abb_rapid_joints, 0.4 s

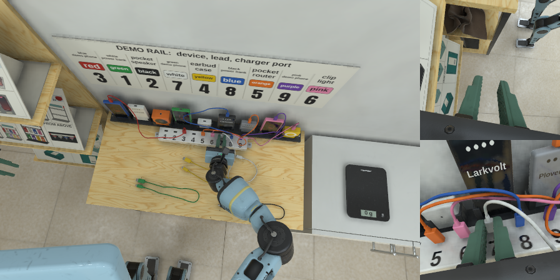R joints 101 39 -114 87 -3 -46 -70, 691 -254 52, 91 0 -41, 0 -100 0, 11. L joints 98 78 -75 85 112 -92 -89, 442 480 168, -6 -41 -91, -99 12 1, 22. Torso joints 448. Base. Camera 343 -249 1123, 30 4 -95, 12 -99 0
T_ROB_R: MoveAbsJ [100.6,39.1,-114.0,86.8,-3.1,-45.9,-69.7], vmax, fine, tool0;
T_ROB_R: g_MoveTo 11.3;
T_ROB_L: MoveAbsJ [98.0,77.9,-74.6,85.0,111.6,-92.2,-88.9], vmax, fine, tool0;
T_ROB_L: g_MoveTo 22.4;
Set_torso [448.3];
Set_base [0.0,0.0,0.0];

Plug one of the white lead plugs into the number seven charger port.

T_ROB_R: MoveAbsJ [99.7,38.4,-114.2,85.1,-2.8,-44.7,-69.6], vmax, fine, tool0;
T_ROB_R: g_MoveTo 0.0;
T_ROB_L: MoveAbsJ [98.1,77.5,-74.6,84.6,111.5,-92.5,-88.8], vmax, fine, tool0;
